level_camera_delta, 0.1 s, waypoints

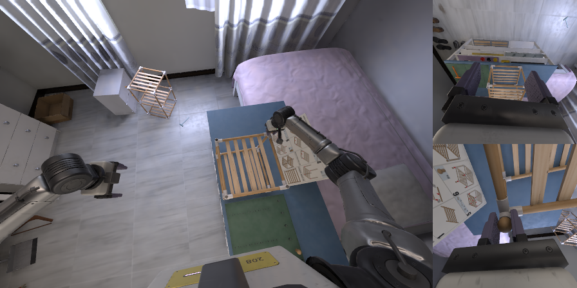R 319 763 375, -1 100 0, -99 -1 -17, 23. L -348 521 62, 5 100 1, -3 -1 100, 84. Base. Camera 1064, 0 93 36, 100 0 0

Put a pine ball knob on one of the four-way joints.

R501505498500500499519 L500501499500500501500
